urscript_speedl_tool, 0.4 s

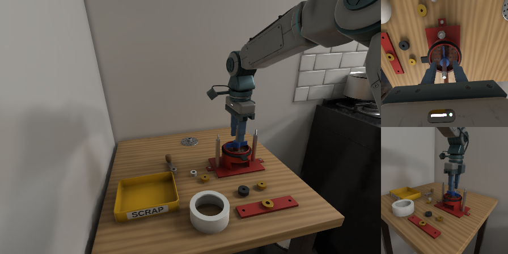R 142 291 577, 0 100 0, -22 0 98, 38. Camera 407, -1 41 91, 100 4 0

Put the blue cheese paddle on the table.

speedl(in_tool([0.000, 0.001, 0.032, 0.02, -0.01, -0.02]), a=5)
rq_move(167)
